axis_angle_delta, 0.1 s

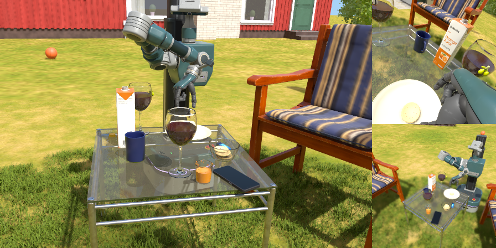R 378 -150 577, 28 1 -96, 19 -98 4, 45, tips 15 6 125, 15 88 126, 6 44 74, -9 40 64, -22 39 58. Camera 1650 -708 973, -86 38 -33, 39 92 3

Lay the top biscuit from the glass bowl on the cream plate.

position: -0.2 0.0 0.5; rotation: 0.06 -1.00 0.00 1.1; gripper: 5.3; thumb: 0.0 -0.6 0.0; index: 0.0 0.5 0.0; middle: 0.0 0.0 0.0; ring: 0.0 0.0 0.1; little: 0.0 0.0 0.2
